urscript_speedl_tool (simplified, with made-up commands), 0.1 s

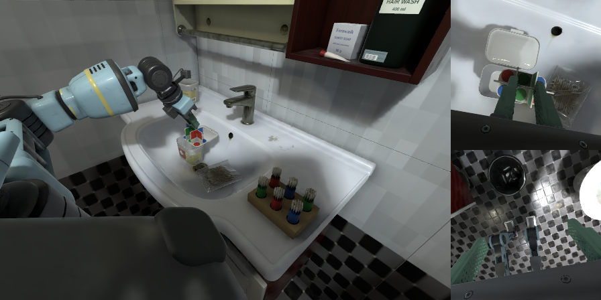R 296 253 -77, 0 100 0, 51 0 -86, 110. L -112 327 609, 33 87 37, 71 2 -70, 23. Base. Head 59 36. Camera 1211, 0 59 81, 100 0 0

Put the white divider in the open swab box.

right: speedl(in_tool([0.000, 0.000, 0.000, 0.00, 0.00, 0.00]), a=5)
right: rq_move(0)
left: speedl(in_tool([-0.037, -0.081, 0.063, 0.00, 0.00, 0.00]), a=5)
left: rq_move(205)
set_base([0.000, 0.000, 0.00])
set_head([0.00, 0.00])
